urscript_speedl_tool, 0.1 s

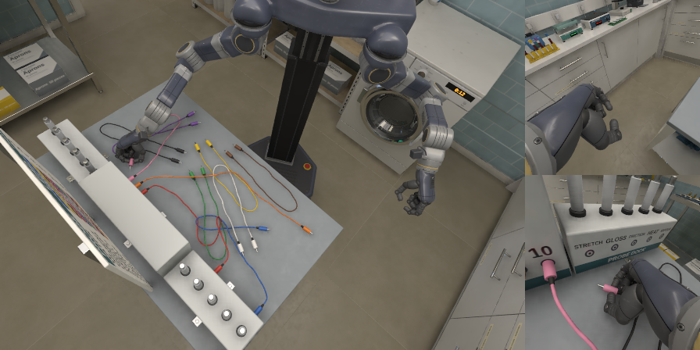R -385 986 553, -1 91 -42, -100 -1 0, 3, tips 18 33 106, 18 58 108, 7 44 73, -10 40 66, -21 39 59. L 538 851 370, -39 91 -16, -38 0 92, 9, tips 17 -30 106, 18 -65 108, 7 -43 74, -10 -40 66, -21 -39 60. Base. Camera 982, 9 88 47, 100 -10 0

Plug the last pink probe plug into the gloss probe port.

speedl(in_tool([0.000, 0.000, 0.000, 0.00, 0.00, 0.00]), a=5) # right
rq_move(255) # right
set_thumb([0.000, 0.000, 0.000]) # right
set_index([0.010, -0.006, -0.008]) # right
set_middle([0.000, 0.000, 0.000]) # right
set_ring([0.000, 0.000, 0.000]) # right
set_little([0.000, 0.000, 0.000]) # right
speedl(in_tool([0.000, 0.000, 0.000, 0.00, 0.00, 0.00]), a=5) # left
rq_move(230) # left
set_thumb([0.000, 0.000, 0.000]) # left
set_index([0.000, 0.000, 0.000]) # left
set_middle([0.000, 0.000, 0.000]) # left
set_ring([0.000, 0.000, 0.000]) # left
set_little([0.000, 0.000, 0.000]) # left
set_base([0.000, 0.000, 0.00])
